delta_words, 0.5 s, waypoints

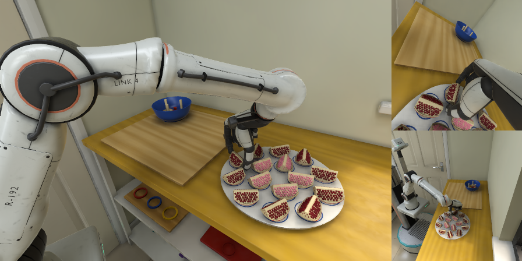R 105 413 551, 0 100 0, -36 0 93, 48, tips 21 19 177, 21 114 178, 9 63 100, -14 57 87, -31 56 78. Base. Camera 452, -4 48 88, 100 9 0

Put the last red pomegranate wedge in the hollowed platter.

R left 14 up 46 away 5 cw 2 open 7t500493500i500507500m500499506r500501506l501499506 B500500500
